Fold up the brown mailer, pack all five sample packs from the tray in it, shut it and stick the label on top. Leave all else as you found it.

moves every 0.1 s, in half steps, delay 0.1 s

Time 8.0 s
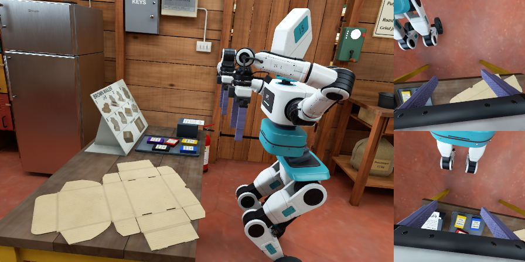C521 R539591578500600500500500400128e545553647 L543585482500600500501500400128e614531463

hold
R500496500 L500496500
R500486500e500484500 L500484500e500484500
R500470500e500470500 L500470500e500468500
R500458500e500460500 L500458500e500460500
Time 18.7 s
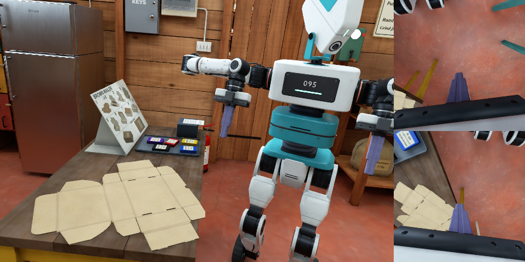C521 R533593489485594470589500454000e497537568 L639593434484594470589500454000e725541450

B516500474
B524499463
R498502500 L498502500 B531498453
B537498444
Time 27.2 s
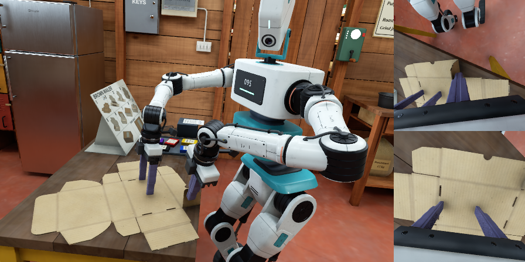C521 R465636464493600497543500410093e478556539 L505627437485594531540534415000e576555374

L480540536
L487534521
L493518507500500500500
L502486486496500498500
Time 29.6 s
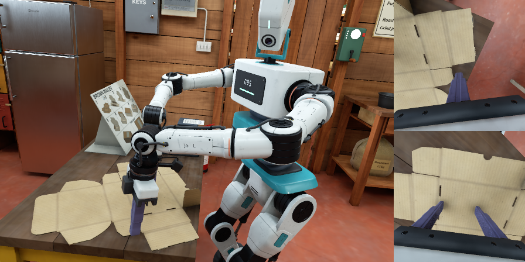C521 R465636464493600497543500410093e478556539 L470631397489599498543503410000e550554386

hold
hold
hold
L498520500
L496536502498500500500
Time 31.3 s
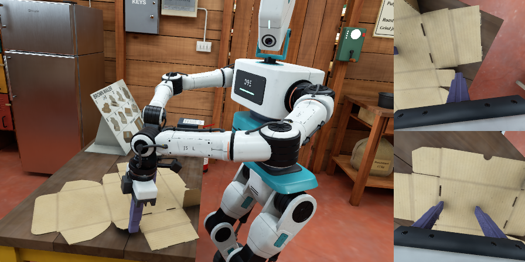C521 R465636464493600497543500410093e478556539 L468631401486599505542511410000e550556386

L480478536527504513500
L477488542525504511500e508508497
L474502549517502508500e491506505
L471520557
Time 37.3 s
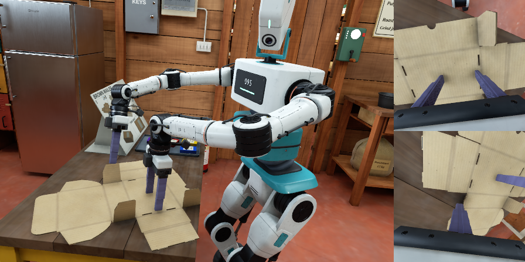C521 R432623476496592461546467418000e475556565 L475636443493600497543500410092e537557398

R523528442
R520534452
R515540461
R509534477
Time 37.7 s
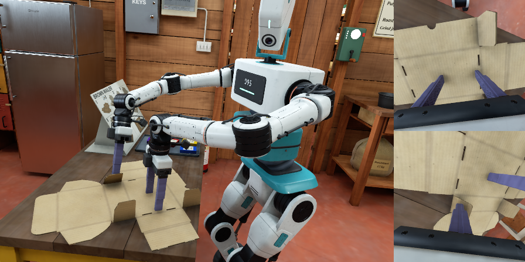C521 R439631462497592461547467418000e476561554 L475636443493600497543500410092e537557398

R501518492
R493486511504500502500
R482460530509502505500
R469458557517504506500
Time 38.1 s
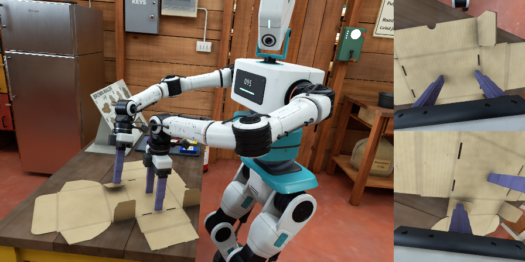C521 R439631463495593463547469417000e475558555 L475636443494600497543500410092e537557398

R467472577523506507500
R496488582522504503500
R533500580521502496500
R551510581521502492500
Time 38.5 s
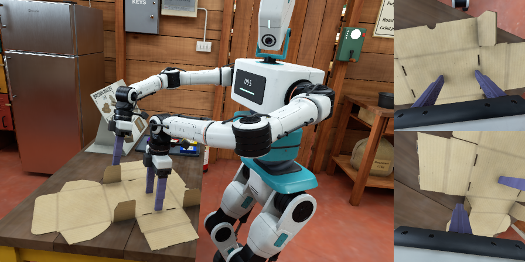C521 R437625479491597477545484412000e474552564 L475636443494600497543500410092e537557398

R557510575519502492500
R565514566515500492500
R571518559511500491500e506494549
R574520555509500491500e508494549
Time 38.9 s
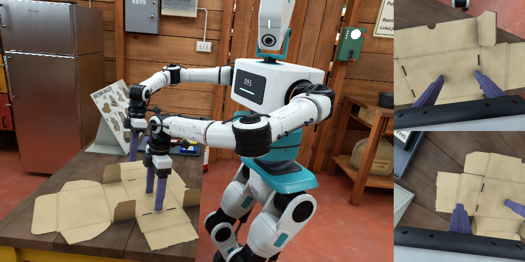C521 R449626493494599488544492410000e475551572 L475636443493600497543500410092e537557398

R574520555509500491500
R576520553509500491500
R571518549509500493500
R543512529507500495500
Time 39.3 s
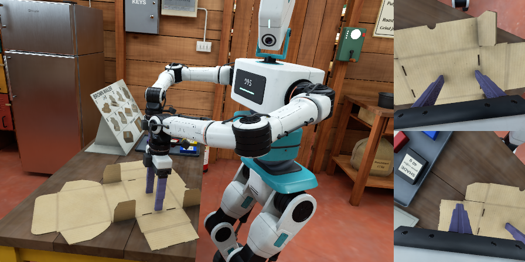C521 R468630507499600495543496410000e477551585 L475636443493600497543500410092e537557398

hold
R500504500
hold
hold
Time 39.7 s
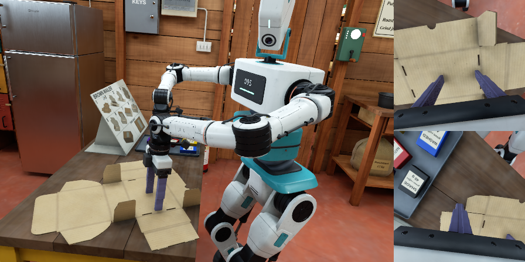C521 R471631510501600497543497410000e478551585 L475636443494600497543500410092e537557398

hold
R496504498
R494504497
R496504498
hold
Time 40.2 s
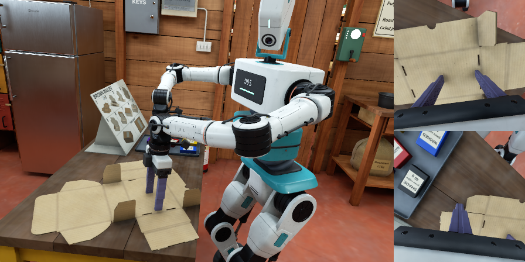C521 R471632510501600497543497410000e477551585 L475636443493600497543500410092e537557398

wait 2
R498518498
R498534496
R499532494
R499520492
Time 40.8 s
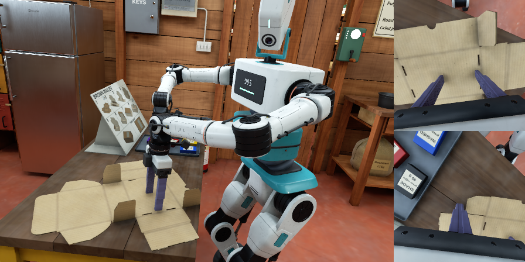C521 R471636509501600497543497410000e477554584 L475636443494600497543500410092e537557398

R504512486
R506508481
R509508479
R506504485
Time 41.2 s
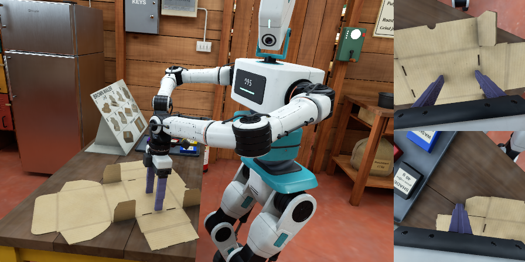C521 R472637507501600498543498410000e477554582 L475636443493600497543500410092e537557398

R503492488496500498500
R506478487491500495500
R506468483485500492500
R509466477479500489500
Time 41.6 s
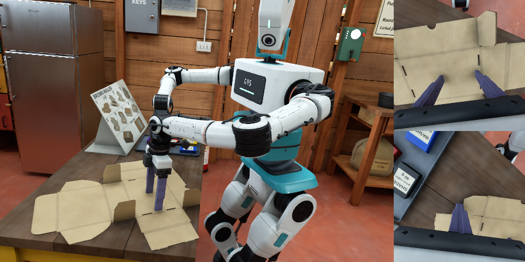C521 R472635506501600497543496410000e477554582 L475636443494600497543500410092e537557398

R512466471473500487500
R514470467471498486500
R517478462471498486500
R519488458475500487500
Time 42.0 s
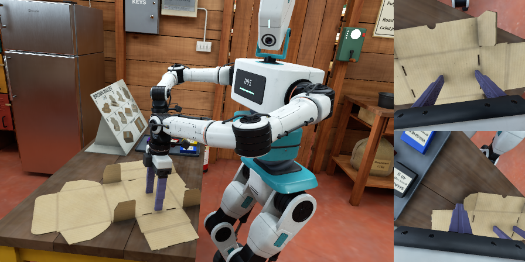C521 R474627503509598481542479412000e479553590 L475636443493600497543500410092e537557398

R522502450483500490500
R520510448
R525520445e485506456
R525528445500500500500
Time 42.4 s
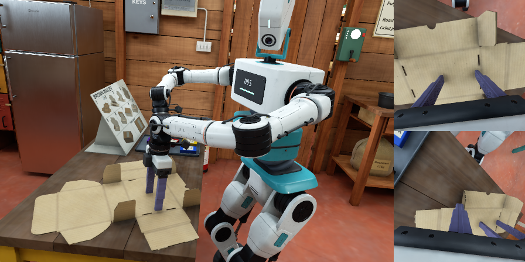C521 R479626492515594469540465415000e478556585 L475636443493600497543500410092e537557398

R520534452
R514540463
R509534477
R501518490500500500500
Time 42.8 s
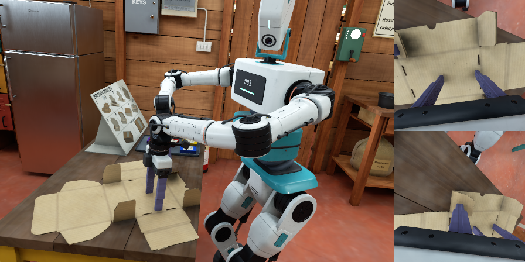C521 R484633483515594469540466415000e477559578 L475636443493600497543500410092e537557398

R493486509504500502500
R482458530511500505500
R469456557517500508500
R469468573523500509500
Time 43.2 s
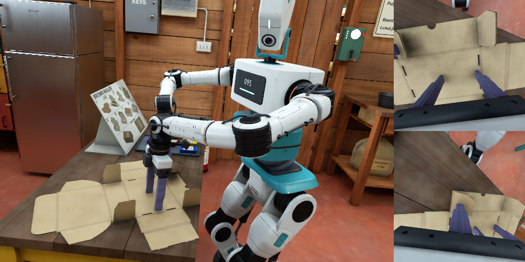C521 R483630485512595473541470414000e476556578 L475636443493600497543500410092e537557398

R509480574525500509500
R558488557525500511500
R574492517525500511500
R567494480521500509500
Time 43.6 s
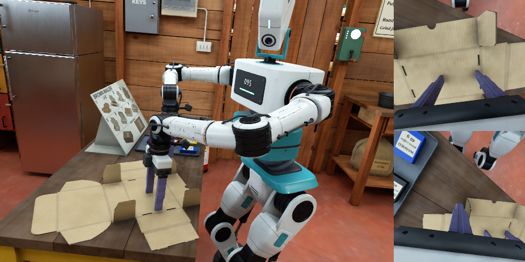C521 R488624501503600492542491410000e475549578 L475636443493600497543500410092e537557398

R539500478514500504500
R513502492506500501500
hold
hold
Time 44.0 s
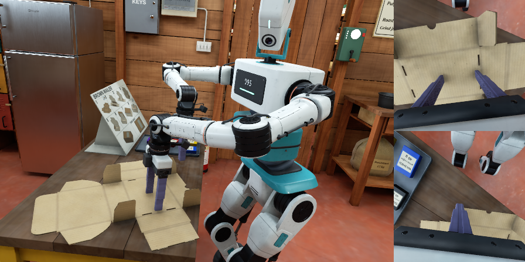C521 R495623497499600500542500409000e474548569 L475636443493600497543500410092e537557398

R492528497500498498500e500506498
R487550494
R479538489
R473510487
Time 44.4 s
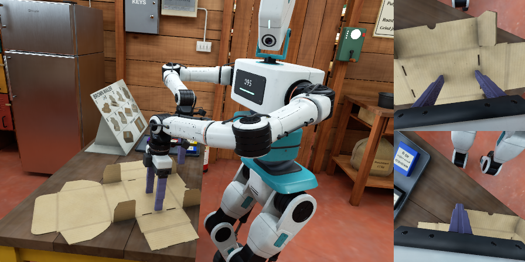C521 R494630497500600500543500410000e474551568 L475636443493600497543500410092e537557398

R470480484
R462462481
R451460476
R443468473
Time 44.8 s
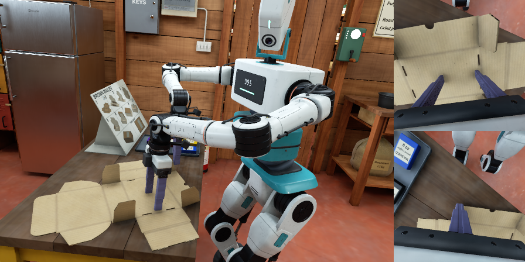C521 R488625494501600501543500410000e474547566 L475636443493600496544500410092e537557398

R439480469 L506532501
R435494470
R433510470
R439522474
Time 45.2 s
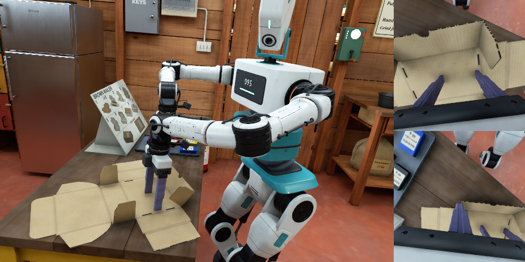C521 R478619489501600500543500410000e474546563 L475636443492600496544500410092e537557398

R465514488
R492494501
R498474500
R493462495500504500514
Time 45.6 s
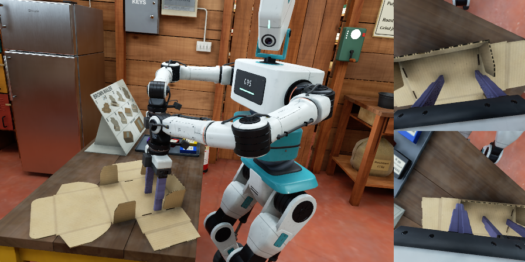C521 R471619486501600500543500410000e474546560 L475636443493600496544500410092e537557398

R480470485496522500507
R467484476490542499510
R461490471488550499500
R461492471488552499500
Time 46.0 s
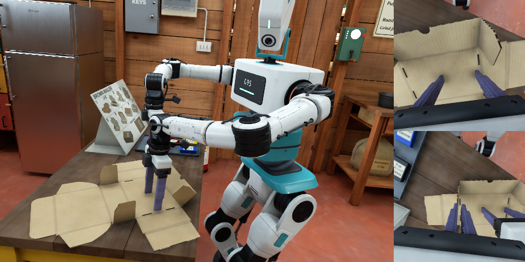C521 R467612483500600496528496404014e474543560 L475636443493600496544500410092e537557398

R461492471488552499500
R459492473488552499505
R458496477488552501500
R458502481488550501525
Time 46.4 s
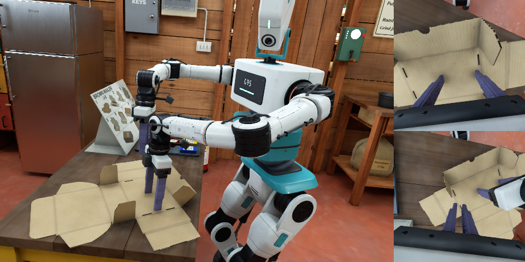C521 R457610476497599487483486402019e474544559 L475636443493600496544500410092e537557398

R458506485490544499500
R457510487492538499531
R457514489492534501500
R457518493492532501537
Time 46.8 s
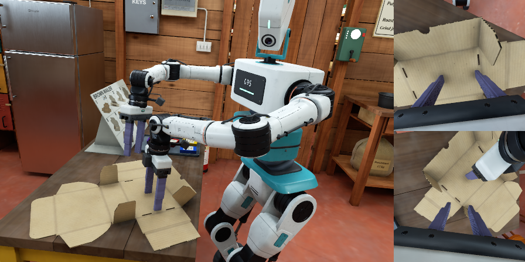C521 R450610474493598482455480413062e474545558 L475636443493600496544500410092e537557398

R454522496494532499500e500506496
R456524499494532499537e500504498
R456526499492532499500
R458524499492528499500
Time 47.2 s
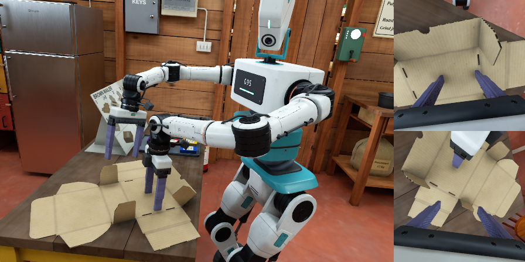C521 R439615473487597479433476430128e474547558 L475636443493600496544500410092e537558398

R474516499496516502500
R490508499500506502500
hold
hold
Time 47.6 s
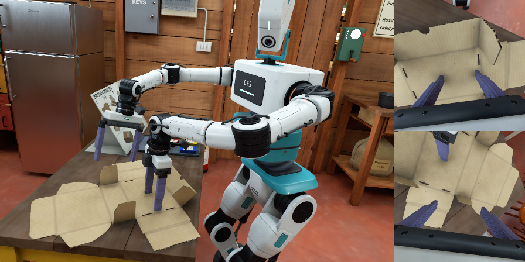C521 R435618473485596477426474439128e474548557 L475636443493600496544500410092e537558398

R493532491502494498500
R488562486504492497500
R495570491507494493500
R504558500507496491500
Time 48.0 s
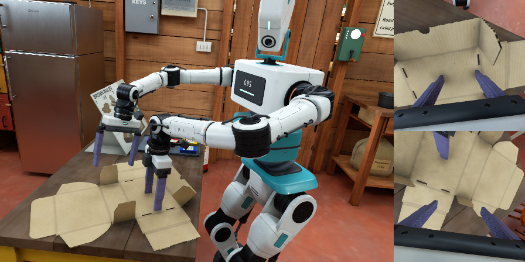C521 R434624472487597479427476436128e474551554 L475636443493600496544500410092e537558398

R515534508507498493500
R521508511504500497500
R525482513502500496500
R534466518505500495500
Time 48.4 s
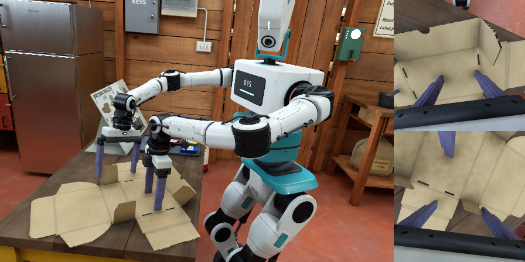C521 R437631473491598483427482434128e475555551 L475636443493600496544500410092e537558398

R544460523509498489500
R551460526514498484500 L506532499500500498500
R557468529521496476500
R559476529525498473500
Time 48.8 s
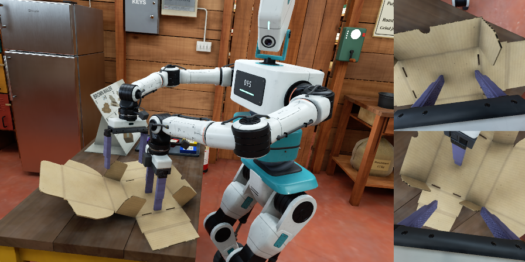C521 R446621478499599490426493433128e474548554 L475636443493600497543500410091e537558398

R561490526528508469500
R560504517524518469500
R551516508514530482500
R536526500505536495500
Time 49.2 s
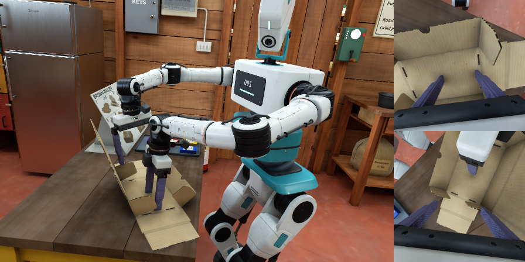C521 R457617482516599503423515438128e475547548 L475636443493600497543500410091e537558398

R518530502497524508500
R503530504494510513500
R486522498495504511500
R473522487497502508474
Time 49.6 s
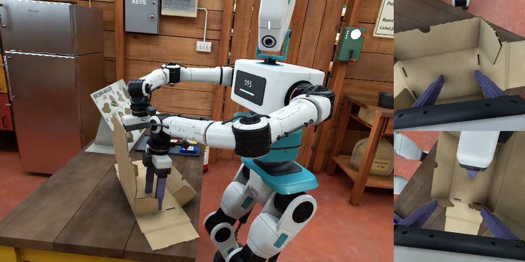C521 R462618482511599497413508452128e474548555 L475636443493600496543500410091e537558398

R470526484497502508500
R475532487497502506460
R483536492500502504460
R489542495500500504460
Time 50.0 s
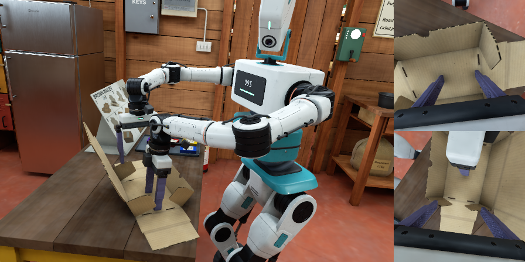C521 R457618479506600495412503453109e474547553 L475636443493600496543500410091e537558398

R494542497500500504460
R496544500500500504460
R498546502
R498540502 L506526499
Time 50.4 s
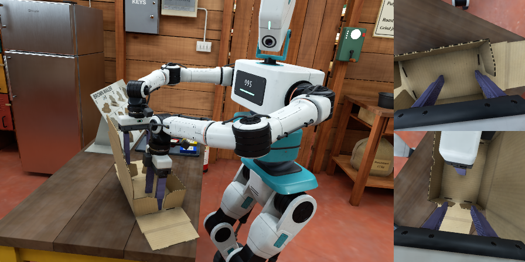C521 R456621478503600494412500453047e474549554 L475636443493600496543500410091e537558398

L506502499
L504472498502498498469e503476492
L495434495e503460490
L489412491502496500460
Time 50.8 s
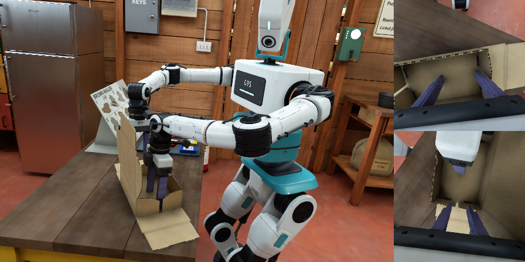C521 R455621478502600493412499453043e474548554 L476631443493600497544500410092e537553397

L492416487502494500460
L499428476502494500460
L517448442504496498466
L537468408504500497476
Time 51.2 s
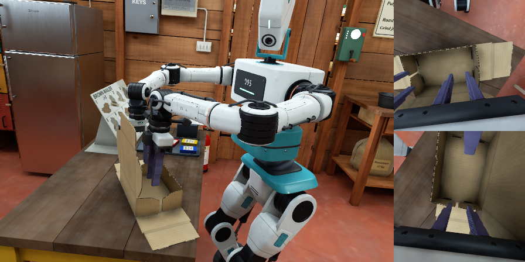C521 R455621478503600493412499453043e474548554 L475613438492600498547502412013e542546392

L550488387505500495500e578490439
L553506381505500495500e583498446
L551520379503500494500e582504453
L549532381503500494500
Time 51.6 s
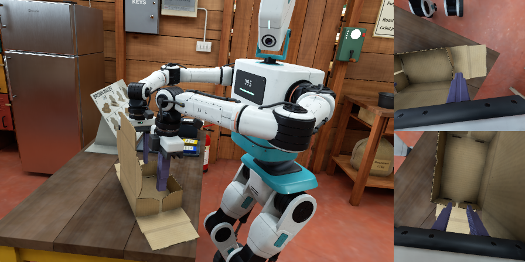C521 R455621478503600493412499453043e474548554 L487611413495600502547504412000e560546379

L543554390501500494500
L537574408
L528580437498500496500
L517572462
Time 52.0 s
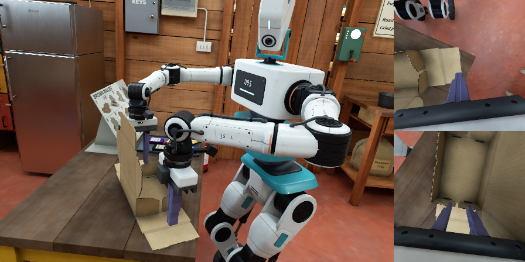C521 R455621478502600493412499453043e474548554 L495621393498600503547504412000e570550375

L506544481
L499516494
hold
hold
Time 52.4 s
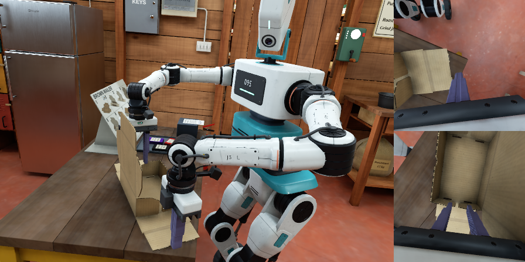C521 R455621478502600493412499453043e474548554 L498631388499600502547503412000e572553375

hold
hold
L496504500
L494506499
hold
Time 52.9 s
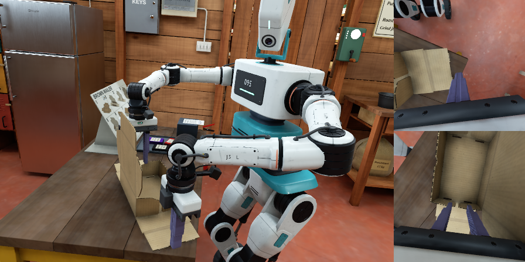C521 R455621478502600493412499453043e474548554 L498631388499600502547503412000e572553375

hold
hold
R498526504502502498518 L494520499500502500500
R498522504 L490536501500506500500
L492534503
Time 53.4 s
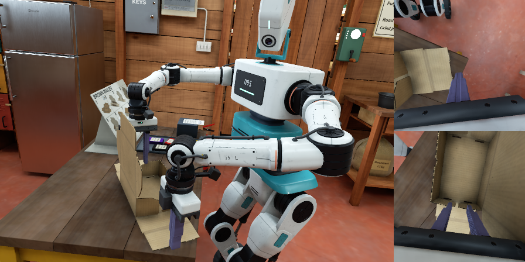C521 R455621478502600493412499453044e474548554 L497634388498600502546503411000e570555376

R498522504 L491520507
R500528504502500498500 L488514517e487498505
L487512521
L487508523
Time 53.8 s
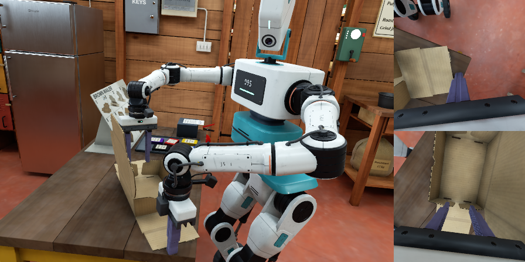C521 R455620478502600493412499453059e474548554 L495637390499600501545502411000e568555377

L490504519
L490494515506500501500
L490482517510502503500
L488470519511502505500
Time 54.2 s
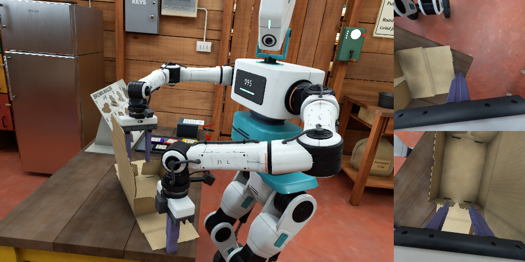C521 R455620478502600493412499453059e474548554 L495636391499600502545502411000e568554377

L485468524513502508500
L483470528515502508500
L482472530517502508500
L480476534521502511500
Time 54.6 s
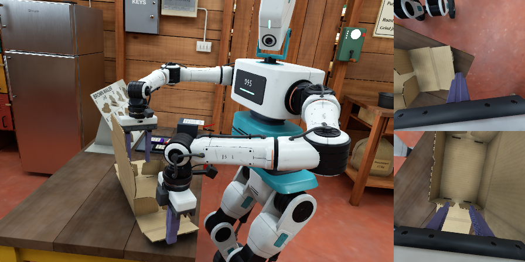C521 R455620478502600493412499453059e474548554 L494629393495600509545510411000e571553375

L479482538527502513500
R500530502 L477492540529502514500
L477504542527502511500
L479510538519502508500
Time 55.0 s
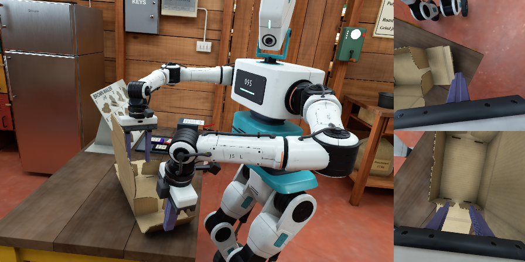C521 R455620478502600493412499453059e474548554 L491625398488596523544526414000e573554375

L480518536513502506500
L483528526
L490536515502500502500
L495538507
